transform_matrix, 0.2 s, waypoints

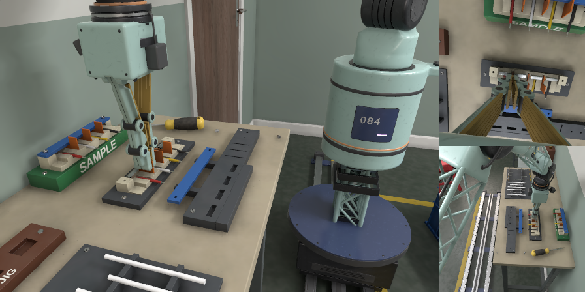R 725 -489 53, 0 0 -100, -100 2 0, 1. Base. Camera 1170 -202 336, -85 -27 -46, -29 96 -2
matrix: -0.018 -1.000 -0.003 0.725 -1.000 0.018 0.002 -0.489 -0.002 0.003 -1.000 0.053; gripper: 0.001
base: 0.000 0.000 0.000

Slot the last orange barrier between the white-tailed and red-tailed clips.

matrix: -0.018 -1.000 -0.002 0.725 -1.000 0.018 -0.001 -0.489 0.001 0.002 -1.000 0.051; gripper: 0.028
